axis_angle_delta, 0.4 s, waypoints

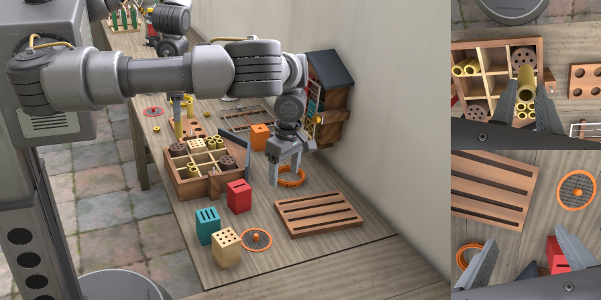R 581 -198 948, 0 0 -100, -87 -49 0, 74. L 346 102 1000, 0 0 -100, 18 98 0, 23. Base. Camera 231 -1013 1585, 19 82 -54, 97 -23 0

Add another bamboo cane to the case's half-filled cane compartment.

right position: 0.0 0.0 0.0
left position: -0.7 -9.4 -0.6; rotation: -0.02 0.00 1.00 13.6; gripper: 0.0
base: 0.0 0.0 0.0
